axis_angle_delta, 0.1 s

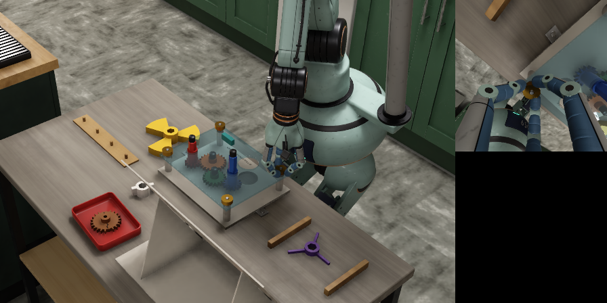R 255 171 67, -1 -1 -100, 30 -96 0, 20, tips 0 -17 146, 18 0 145, -12 15 146. Base. Camera 1171 1030 1115, -51 -59 -63, -77 64 2

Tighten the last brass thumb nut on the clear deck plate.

position: 0.0 0.0 0.1; rotation: -0.01 -0.01 -1.00 26.9; gripper: 0.6; thumb: 0.0 1.5 -0.7; index: -2.1 0.7 -0.8; middle: 0.9 -2.6 -1.1
base: 0.0 0.0 0.0
